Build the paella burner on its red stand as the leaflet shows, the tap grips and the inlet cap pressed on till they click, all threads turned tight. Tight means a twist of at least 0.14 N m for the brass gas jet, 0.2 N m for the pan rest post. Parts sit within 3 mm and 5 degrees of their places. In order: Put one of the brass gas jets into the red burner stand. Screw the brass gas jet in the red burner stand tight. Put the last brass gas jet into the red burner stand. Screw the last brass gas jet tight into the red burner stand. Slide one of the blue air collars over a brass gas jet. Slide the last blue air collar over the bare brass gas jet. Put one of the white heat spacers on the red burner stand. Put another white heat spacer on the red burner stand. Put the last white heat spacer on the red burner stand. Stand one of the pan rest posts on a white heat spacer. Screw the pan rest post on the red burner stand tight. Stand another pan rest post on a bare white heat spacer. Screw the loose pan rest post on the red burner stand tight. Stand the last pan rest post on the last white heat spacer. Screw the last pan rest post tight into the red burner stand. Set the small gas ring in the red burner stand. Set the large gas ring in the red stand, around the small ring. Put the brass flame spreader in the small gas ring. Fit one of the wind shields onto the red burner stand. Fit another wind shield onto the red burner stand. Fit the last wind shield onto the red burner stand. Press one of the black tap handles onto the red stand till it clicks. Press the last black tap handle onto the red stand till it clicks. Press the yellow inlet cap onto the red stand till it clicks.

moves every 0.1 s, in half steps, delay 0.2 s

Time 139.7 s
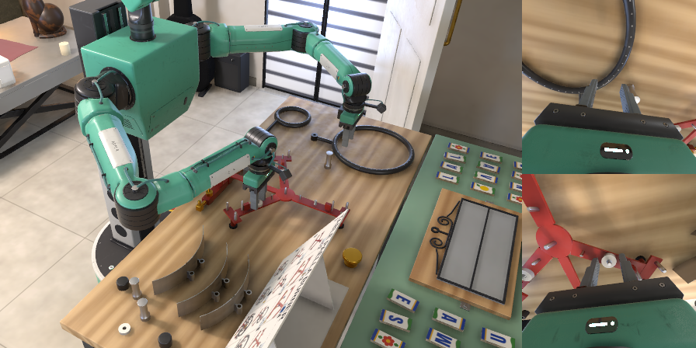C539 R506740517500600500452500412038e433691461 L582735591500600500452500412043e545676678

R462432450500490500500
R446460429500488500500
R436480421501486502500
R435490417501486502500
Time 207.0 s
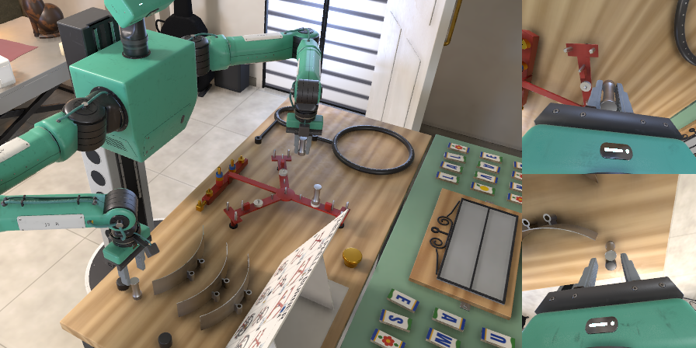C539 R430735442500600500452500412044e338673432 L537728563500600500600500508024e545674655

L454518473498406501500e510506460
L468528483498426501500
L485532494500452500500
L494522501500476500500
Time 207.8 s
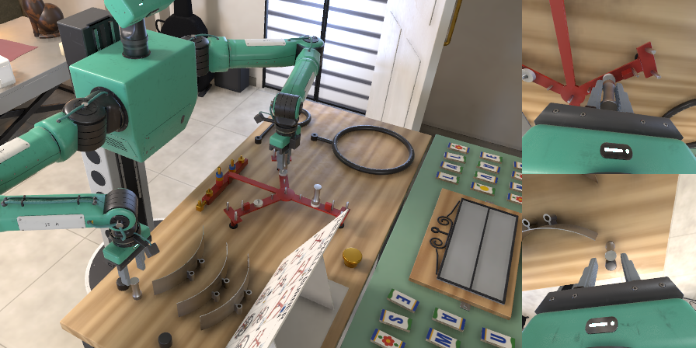C539 R430735442500600500452500412044e338673432 L525735556500600500557500582024e547677647

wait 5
L499500503
L499504503
L499506503
L501506502
L499506503
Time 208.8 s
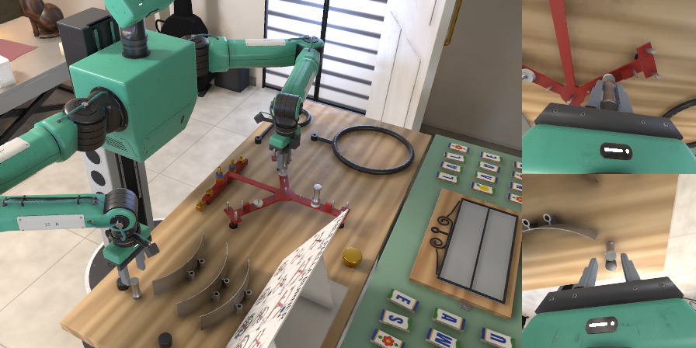C539 R430735442500600500452500412044e338673432 L525736556500600500557500582024e547678647

L498508501
L498508501
L499508503
hold
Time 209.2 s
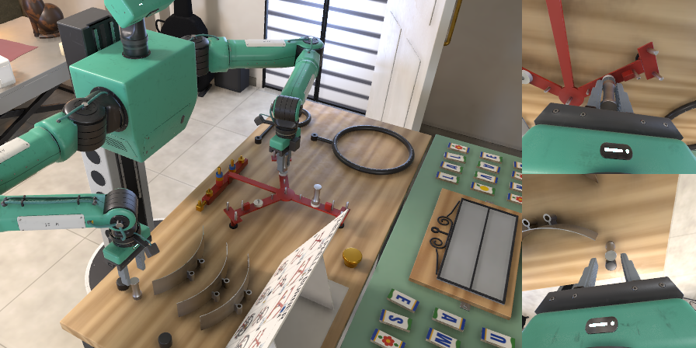C539 R430735442500600500452500412044e338673432 L525738555500600500557500582024e547679647

hold
L499502503500516500500
L499502503500554500500
L499500503500580500500
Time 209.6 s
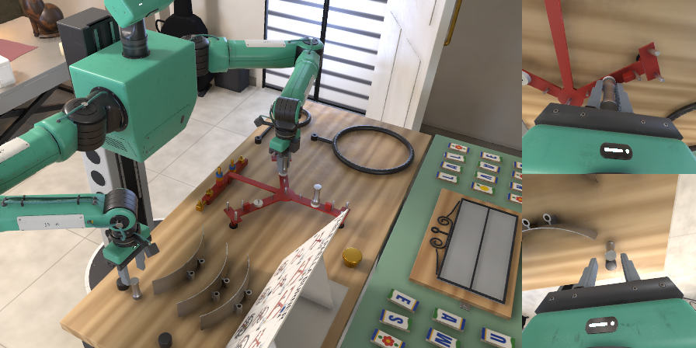C539 R430735442500600500452500412044e338673432 L525738556500600500557500582024e547679647

L499500503500590500500
L499502503500592500500
L499502503500592500500
L499500503500590500500
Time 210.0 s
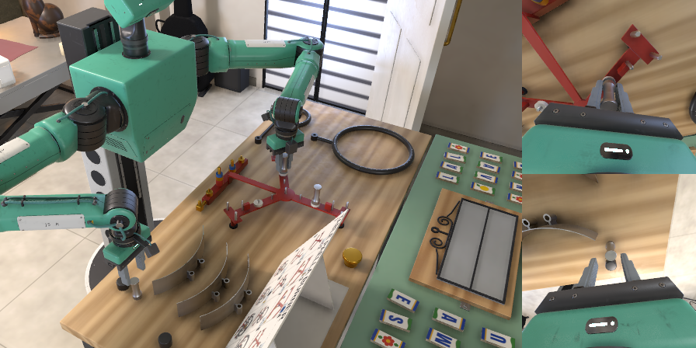C539 R430735442500600500452500412044e338673432 L525738556500600500591500542024e547679647

L499500503500590500500
L499500503500590500500
L498500501500590500500
L498500501500590500500
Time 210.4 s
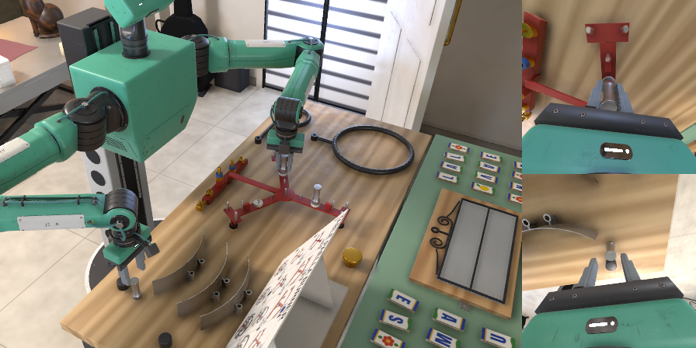C539 R430735442500600500452500412044e338673432 L525738556500600500597500474024e547679647

L498500501499592498500
L498500501499592498500
L498500501500592500500
L498500501500590500500
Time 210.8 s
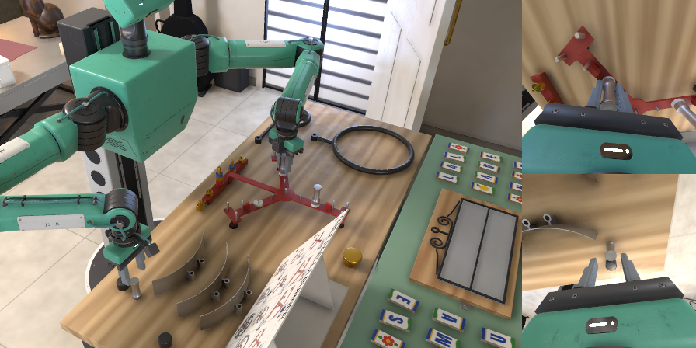C539 R430735442500600500452500412044e338673432 L526739555500600500550500413024e547679647

L498500501500590500500
L497500504500590500500
L497500504500590500500
L497500504500590500500
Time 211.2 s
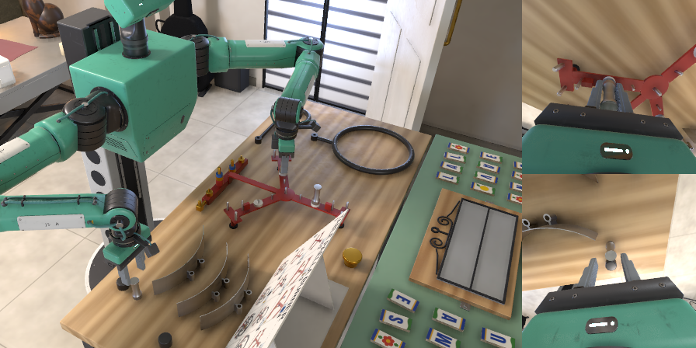C539 R430735442500600500452500412044e338673432 L526739555500600500491500400024e547679647

L497500504500590500500
L497500504502592499500
L497502504502590499500
L497502504500590500500
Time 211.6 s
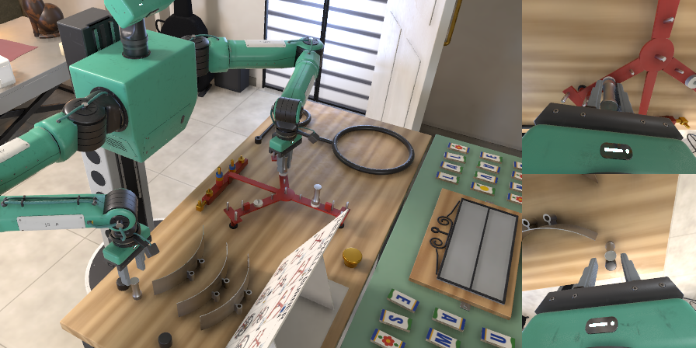C539 R430735442500600500452500412044e338673432 L526739555500600499429500429024e547679647

L497500504500590500500
L497500504502580499500
L497500504502546499500
hold
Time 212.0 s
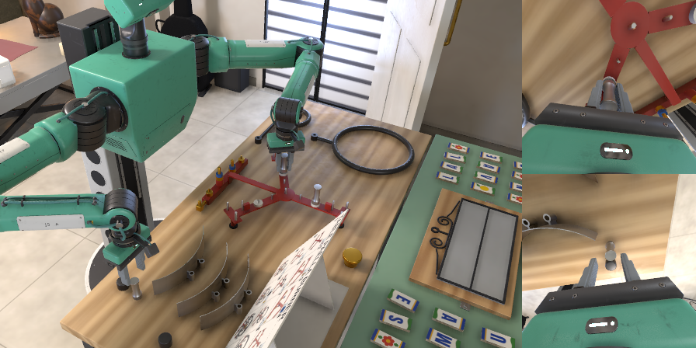C539 R430735442500600500452500412044e338673432 L525739555500600500400500498024e547679647

hold
L499498503500500500500
hold
hold
hold
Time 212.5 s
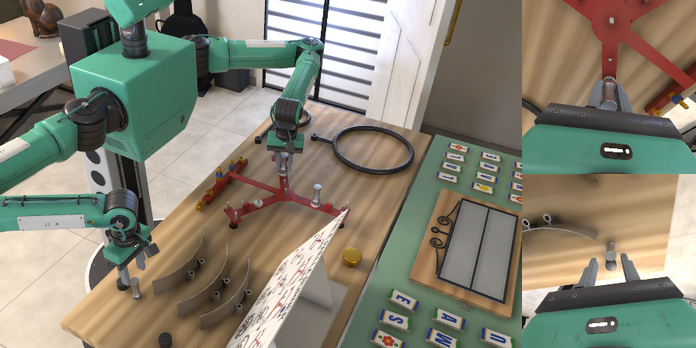C539 R430735442500600500452500412044e338673432 L525739555500600500401500512024e547679646

hold
L499498503500498500510
L499500503500498500508
hold
L499500503
L499498503500476500500
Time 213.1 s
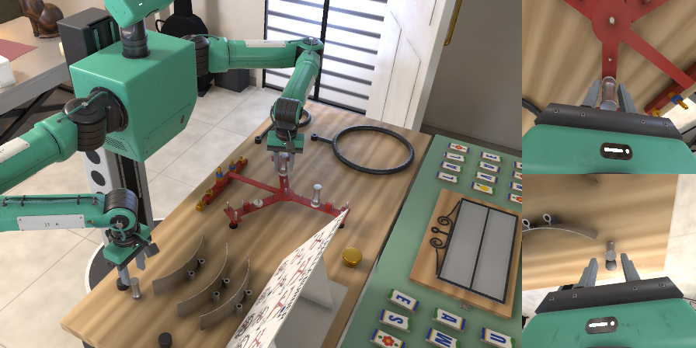C539 R430735442500600500452500412044e338673432 L525739555500600500401500511033e547679646

L499498503500432500500
L499498503500404500500
L499498503499396498500
L499498503499392498500
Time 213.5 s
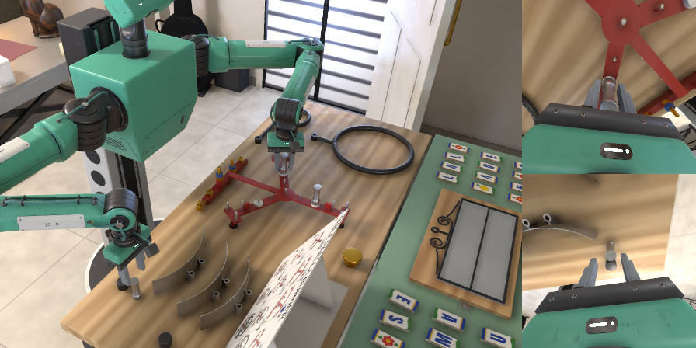C539 R430735442500600500452500412044e338673432 L525739555500600500403500477032e547680646

L499498503498394501500e499500498
L499500503498394501500
L499500503500394500500
L499498503500394500500
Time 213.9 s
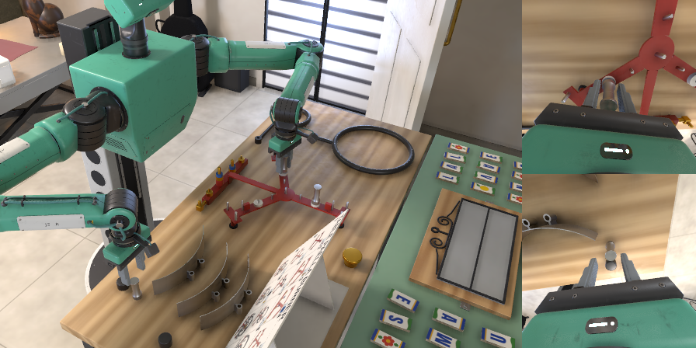C539 R430735442500600500452500412044e338673432 L525739555500600500451500413032e547681647

L499498503498394501500
L499500503498394501500e499506503
L499498503500394500500
L499498503500394500500
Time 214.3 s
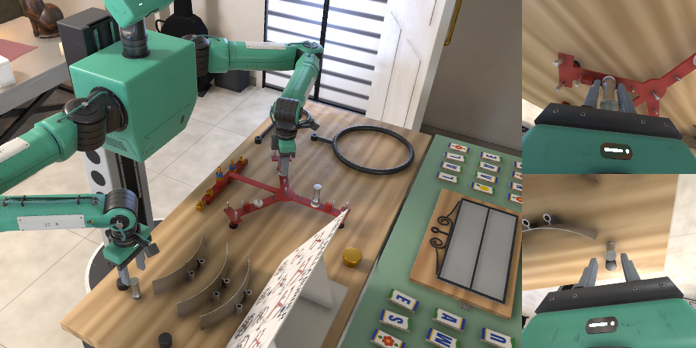C539 R430735442500600500452500412044e338673432 L525739555500600500520500402032e547683647

L499500503500392500500
L499500503500394500500e500504500
L499498503497394499500
L499498503497394499500
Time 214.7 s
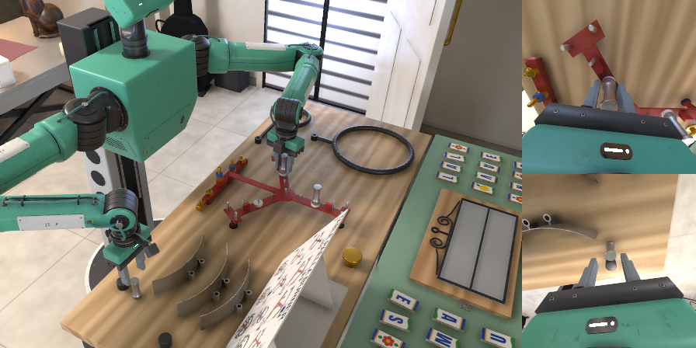C539 R430735442500600500452500412044e338673432 L525739555500600500590500457032e547684647

L499498503500394500500
L499498503500394500500e500504496
L498500501500394500500
L499500503500394500500
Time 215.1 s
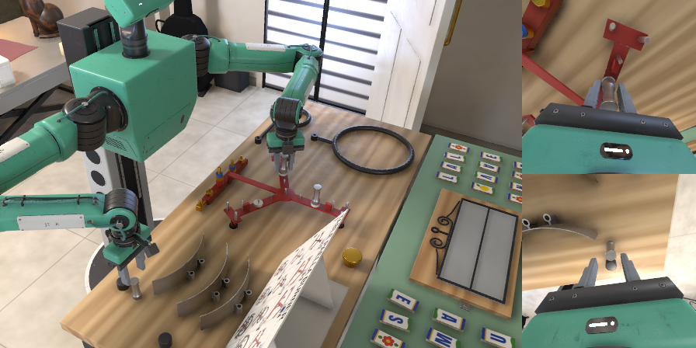C539 R430735442500600500452500412044e338673432 L525739556500600500593500536032e547686647

L499498503500392500500
L499498503500394500500e500504500
L499498503498394501500
L499498503500394500500
